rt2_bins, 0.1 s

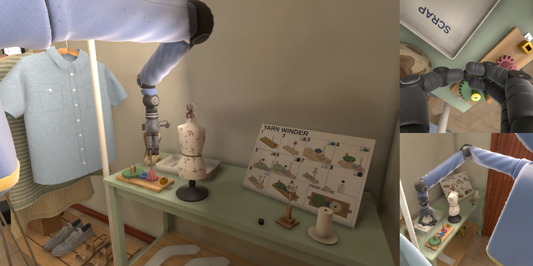R 712 166 109, -2 -2 -100, -58 -81 3, 4, tips 0 -16 158, 15 8 159, -15 14 160. Base. Camera 130 -736 469, 69 69 -24, 70 -71 -1

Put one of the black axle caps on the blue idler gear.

0 118 129 127 129 126 103 255 128 128 128 128 128 128 128 128 128 128 128 128
